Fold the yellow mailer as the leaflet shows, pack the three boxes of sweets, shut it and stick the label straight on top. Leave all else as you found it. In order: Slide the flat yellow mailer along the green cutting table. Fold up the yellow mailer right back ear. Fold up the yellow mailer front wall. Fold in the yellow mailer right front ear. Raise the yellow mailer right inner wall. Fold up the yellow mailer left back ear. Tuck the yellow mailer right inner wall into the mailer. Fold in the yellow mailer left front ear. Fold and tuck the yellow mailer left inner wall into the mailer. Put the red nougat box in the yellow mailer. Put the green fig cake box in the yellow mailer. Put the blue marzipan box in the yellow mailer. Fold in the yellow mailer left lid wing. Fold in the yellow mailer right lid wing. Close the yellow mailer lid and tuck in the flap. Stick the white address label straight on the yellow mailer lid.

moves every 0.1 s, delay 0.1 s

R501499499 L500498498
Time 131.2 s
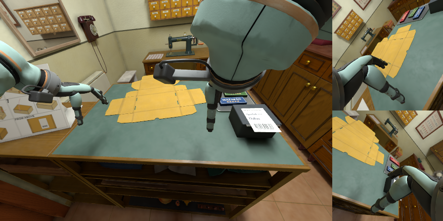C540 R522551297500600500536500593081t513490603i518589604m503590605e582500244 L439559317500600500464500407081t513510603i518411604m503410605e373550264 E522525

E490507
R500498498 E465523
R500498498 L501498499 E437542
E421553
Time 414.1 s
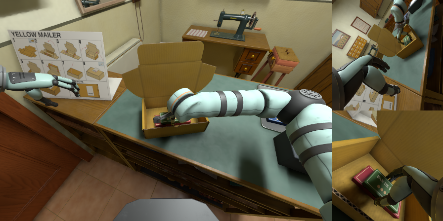C551 R507606321500600500486500599058t513504604i518574606m503574605e586562294 L426568309504597524418517445052t512493605i518429605m504428605e367554230 E500540

R517465501t500499500i500502500m500502500
R526465502500500499500
R535472503
R545483505
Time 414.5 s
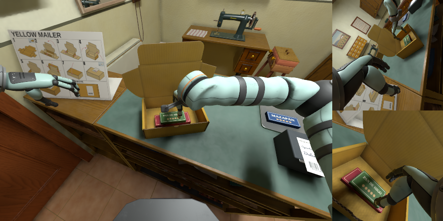C551 R514593322500600500486500599060t513503604i518576606m503576605e593552292 L426568309505597524418517445052t512493605i518429605m504428605e367554230 E500540

R551491505t500499500m500501500
R554495505e542503467
R554496505
R554496505
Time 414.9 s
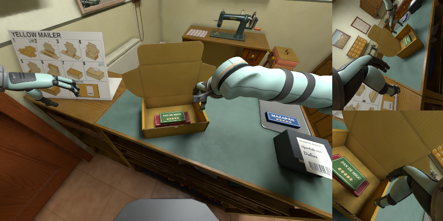C551 R535588325500600500486500599062t513502604i518576606m503577605e611550280 L426569309505597524418517445052t512493605i518429605m504428605e367554230 E500540

R553496505t500499500i500501500
R553495505
R553496504500502500500m500501500
R554497502500504500500
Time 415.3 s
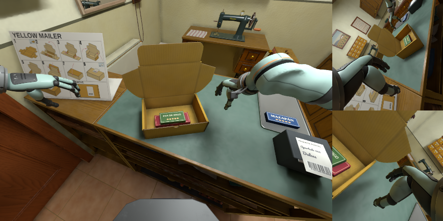C551 R559587328500600500486500599063t513502604i518577606m503577605e625548263 L425569309505597524418517445052t512493605i518429605m504428605e367554230 E500540

R553498498500506500500t500499500i500501500
R553500495500509500500
R553501493500511499500m500501500
R553501492500512499500
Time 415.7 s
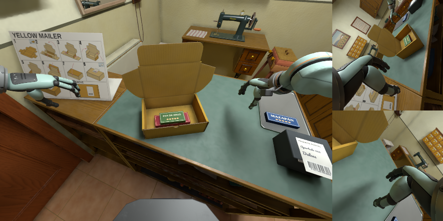C551 R582587328499600500495500600064t513501604i518578606m503578605e632541247 L425569309504597524418517445052t512493605i518429605m504428605e366554230 E500540

R552501492500512500500t500499500i500501499
R553501492500512500500
R553501492500512499500
R553501492500512499500i500501500
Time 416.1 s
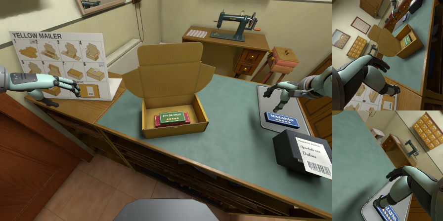C551 R606588325499600500513500599066t513500604i518578605m503578605e632532234 L425569309504597524418517445052t512493605i518429605m504428605e366554230 E500540

R547505493500511500500m500501500
R538514494500509500500
R525519495500506499500
R511520497
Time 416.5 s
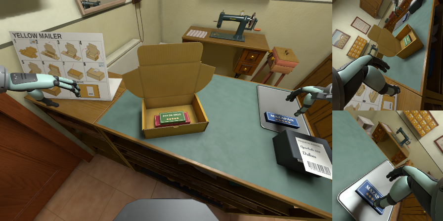C551 R626592322499600500529500596067t513500604i518579605m503579605e632528229 L425569310504597524418517445052t512493605i518429605m504428605e366554230 E500540

R502515499
hold
hold
hold
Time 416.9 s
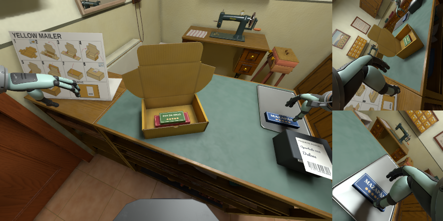C551 R629599322500600500531500595067t513500604i518579605m503579605e632529230 L425569309504597524418517445052t512493605i518429605m504428605e366554230 E500540

hold
hold
R499499499
hold
R499498499
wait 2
R500508499
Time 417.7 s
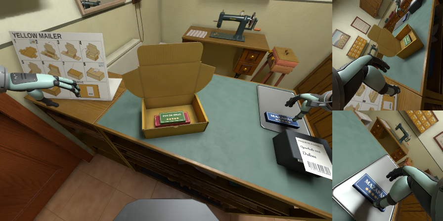C551 R629599322500600500531500595067t513500604i518579605m503579605e632529230 L425569309504597524418517445052t512493605i518429605m504428605e366554230 E500540

R500518499500501500500t500501500i500499500
R500525500m500499500
R501528499i500498500m500498500
R500522499t500505501i500497501
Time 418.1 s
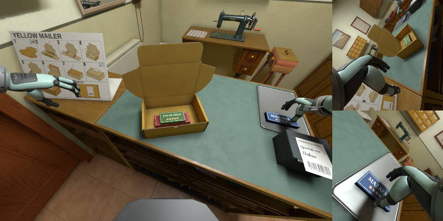C551 R629606322500600500532500595066t513500604i518579605m503579605e633533232 L425569310504597524418517445052t512493605i518429605m504428605e366554230 E500540

R500513499t500501500i500499500
hold
R499500498
hold
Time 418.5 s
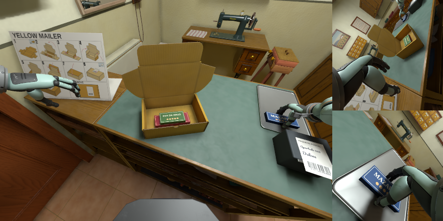C551 R629613322500600500532500595062t513502605i518577605m503578605e634536234 L425569309504597524418517445052t512493605i518429605m504428605e366554230 E500540

Rt500502500i500497500m500497500
Rt500505500i500494500m501495500
hold
Rt500505500i500495500m500495500
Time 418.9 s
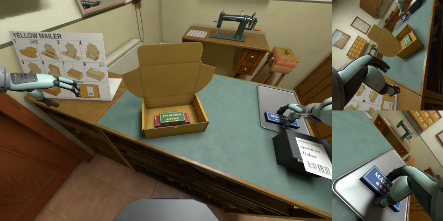C551 R629613322500600500532500595058t513504604i518573605m503576605e634536234 L425569310504597524418517445052t512493605i518429605m504428605e366554230 E500540

Rt500505500i500495500m500495500
Rt500505500i500495500m500495500
Rt500505500i500495500m500495500
Rt500505500i500495500m500495500
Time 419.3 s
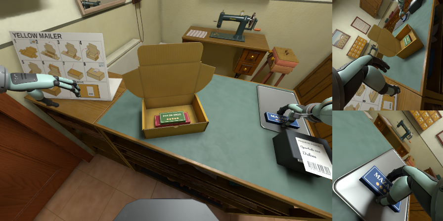C551 R629613322500600500532500595050t513508604i518569605m503571605e634536234 L425569310504597524418517445052t512493605i518429605m504428605e367554230 E500540

Rt500499500i499500500m500495500
Rt500499500m500498500
Rt500505500i500497500m500500501
Rt500510500i500495500m500499500
Rt501514499i500493500
Ri500493499m500498499
Ri500492499m500496499
Rt500511499i500491499m500495499
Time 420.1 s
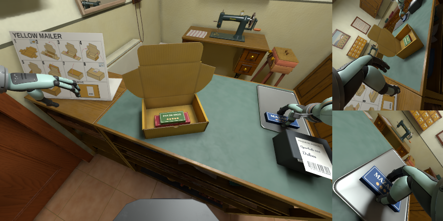C551 R629613322500600500532500595045t513510605i518567605m503568605e634536234 L425569310504597524418517445052t512493605i518429605m504428605e367554230 E500540

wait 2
R500495499
R500489499
R497479500
R493470500
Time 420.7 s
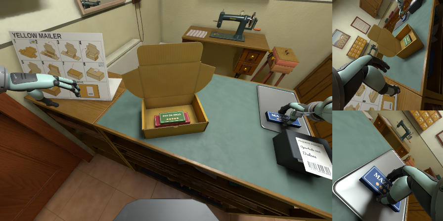C551 R629610322500600500532500595045t513510605i518567605m503568605e633535233 L425569309504597524418517445052t512493605i518429605m504428605e366554230 E500540

R484463501
R475461503500499500500
R465469505500496500500
R458478506500494500500
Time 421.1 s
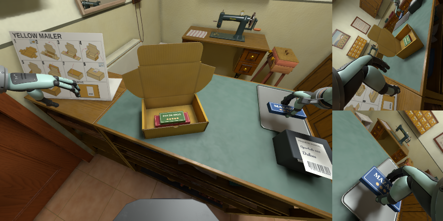C551 R620595323501600500531500595045t513510605i518567605m503568605e632531231 L425569309504597524418517445052t512493605i518429605m504428605e366554230 E500540

R453486506500492500500
R450490506500491501500
R448492506500490501500e499518526
R447492506500490500500e496517531
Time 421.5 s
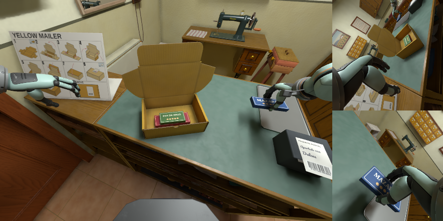C551 R599590326500600500519500598045t513510605i518567605m503568605e633536237 L425569309504597524418517445052t512493605i518429605m504428605e366554230 E500540

R448492506500491500500
R448493505500491501500
R448495502500492501500
R448496499500493500500
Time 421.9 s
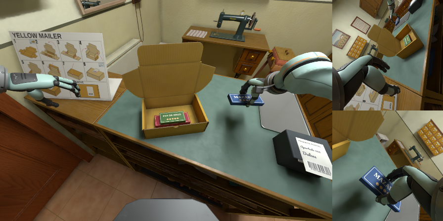C551 R576587329500600500505500600045t513510605i518567605m503568605e630543252 L425569309504597524418517445052t512493605i518429605m504428605e367554230 E500540

R448498496501494500500
R448499494501495501500
R448499493500496501500
R448500493500496501500
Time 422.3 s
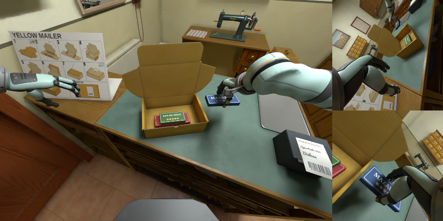C551 R553587327500600500496500600045t513510605i518567605m503568605e622549268 L426569309504597524418517445052t512493605i518429605m504428605e367554230 E500540

R448500493500496500500
R448500493500496500500
R448500492500496501500
R451502492500496501500
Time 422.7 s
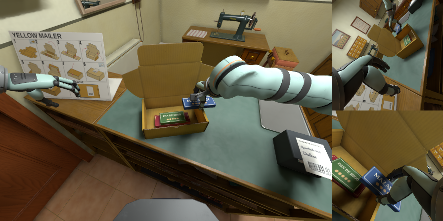C551 R529588325501600500490500600045t513510605i518567605m503568605e607551283 L426569309504597524418517445052t512493605i518429605m504428605e367554230 E500540

R456510493500497500500
R462519494500498501500
R474524496
R485525497
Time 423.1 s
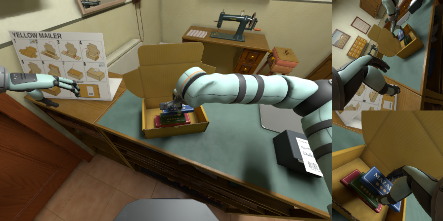C551 R511594322500600500486500599045t513510605i518567605m503568605e591553294 L426569309504597524418517445052t512493605i518429605m504428605e367554230 E500540

R494521497
R499515498
R501509499
R502505499
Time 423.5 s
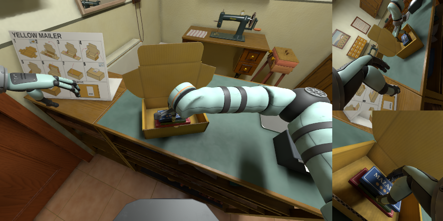C551 R508603322500600500486500599045t513510605i518567605m503568605e586560295 L426569309504597524418517445052t512493605i518429605m504428605e367554230 E500540

R501502499
R501499499
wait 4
R502498499
hold
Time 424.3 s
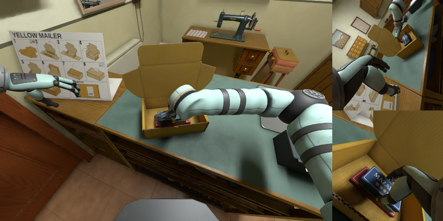C551 R508605322500600500486500599045t513510605i518567605m503568605e587562294 L426569309504597524418517445052t512493605i518429605m504428605e367554230 E500540

Rt501512499m500496500
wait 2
Rt501506500i500496500m500498500
Rt499500500i500499500m500500499
Rt500499500i500501500m500501500
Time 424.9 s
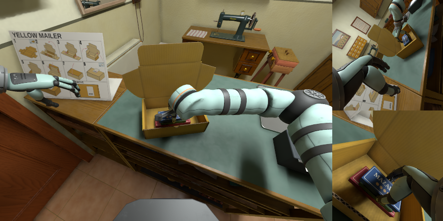C551 R508605322500600500486500599045t513510605i518567605m503568605e587562294 L426569309504597524418517445052t512493605i518429605m504428605e367554230 E500540

Rt500499500i500502500m500502500
Rt500499500i500502500m500503500
R501499499t500498500i500503500m500503500
Rt500496500i500505500m500504500
Rt500497500
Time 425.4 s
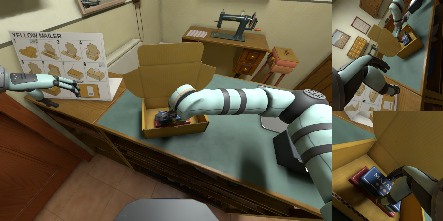C551 R508605322500600500486500599051t512507605i518570605m503571605e587562294 L426569309504597524418517445052t512493605i518429605m504428605e367554230 E500540

hold
hold
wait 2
R501496499
R501491499
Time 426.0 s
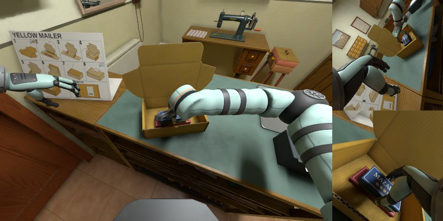C551 R508605322500600500486500599057t512504605i518574605m503574605e587562294 L426569309504597524418517445052t512493605i518429605m504428605e367554230 E500540

R504482499m500501500
R509472499
R512470500t500499500i500501500m500502500
R512474500m500501500
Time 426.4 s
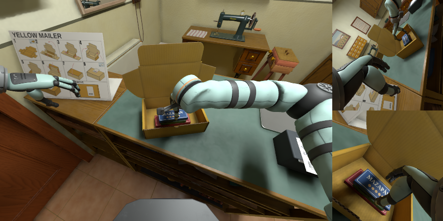C551 R510596322499600500486500599057t512504605i518574605m503574605e589556294 L426569309504597524418517445052t512493605i518429605m504428605e367554230 E500540

R509482500
hold
hold
hold
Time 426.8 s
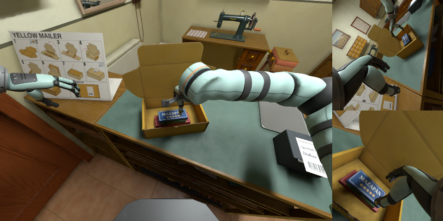C551 R513590322500600500486500599059t512504605i518575606m503575605e592551293 L426569309504597524418517445052t512493605i518429605m504428605e367554230 E500540

hold
R501499499
L501495498
R501500499e499503498 L501491498e500489499
Re499502496 L501487498e500482497
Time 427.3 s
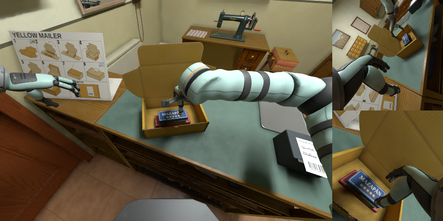C551 R513590322500600500486500599059t512503605i518575606m503575605e591551293 L426568309504597524418517445052t512493605i518429605m504428605e367554230 E500540

Re499498494 L501484497e501478497
Re499497493 L501483497e501477497
Re499496492 L501481498501500500500e501474497
Re499495492 L501480499e501473498
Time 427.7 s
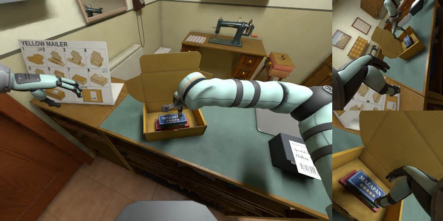C549 R513597326500600500486500599059t512503605i518575606m503575605e591557294 L426569312504597524418517445052t512493605i518429605m504428605e367552232 E500540

Re499494492 L501481499e501475499
Re499494492 L500482499e501477500
R501499499e498494492 L500483499e501479500
R501498499e499495494 L501485499e501483501
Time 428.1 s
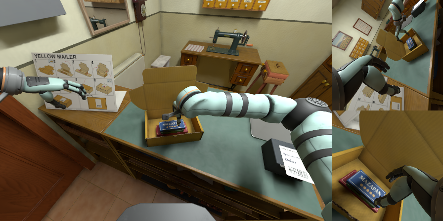C547 R513608331500600500486500599059t512503605i518575606m503575605e591564296 L426571318505597525418518445052t512493605i518429605m504428605e367551236 E500540

Re499496495 L501488499e501487502
R501498499 L501492500e501491502
L501495500500500500500
R501499499
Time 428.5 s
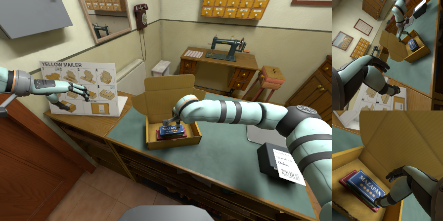C546 R513614334500600500486500599059t512503605i518575606m503575605e590569297 L426573321505597525418518445052t512493605i518429605m504428605e368551239 E500540

hold
hold
hold
R500502498t500499500i500502500m500502500 L503500500498498498500
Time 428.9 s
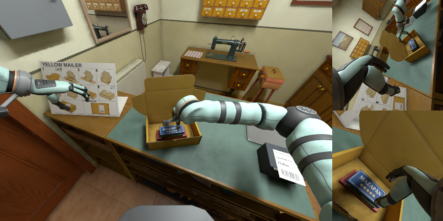C546 R513614334500600500486500599059t512503605i518575606m503575605e591569297 L426573321505597524418518445052t512493605i518429605m504428605e368551238 E500540

R500507498t500496500i500504500m500504500 L505504504497496495500
R499513497500500499500i500504500m500504500 L507508509495493491500
R498517497 L508510512493490488500
R498514497t500497500i500503500m500503500 L509511513493489487500
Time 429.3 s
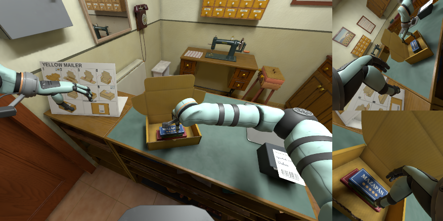C546 R512618334500600500486500599065t512501605i518578606m503578605e590571297 L427575324511597520423521439052t512493605i518429605m504428605e368553241 E500540

R499510497 L510512513493489487500
R501507498 L510512512493489487500
R501506499 L510511512493489487500
R501510498 L510512513493489487500
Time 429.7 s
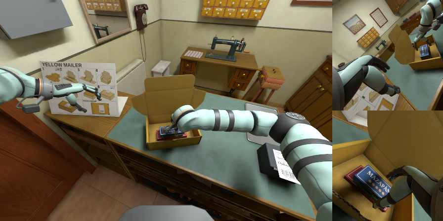C546 R512623333501600500486500599071t512498605i518581606m503581605e589575296 L432581330528595512440527425052t512493605i518429605m504428605e369559245 E500540

R501513498t500498500i500502500m500502500 L510512513493489487500
R501512499 L509512512493489487500
R501508499t500497500i499503500m500504500 L509512512493489487500
R501505499t500497500i499503500 L510512512493489487500
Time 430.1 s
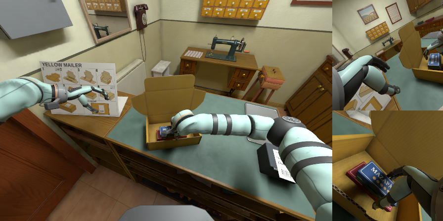C546 R512629333501600500486500599074t512496605i518583606m503582605e588578295 L436587336545589507459527413052t512493605i518429605m504428605e370565250 E500540

R501503499t501497500i500503500m500503500 L510513513493489487500
R501503499t501497499i500503499m500503500 L510513513493489487500
R501504499t500497499m500503500 L510513512493488487500
R501506499m500503500 L510513512493488487500
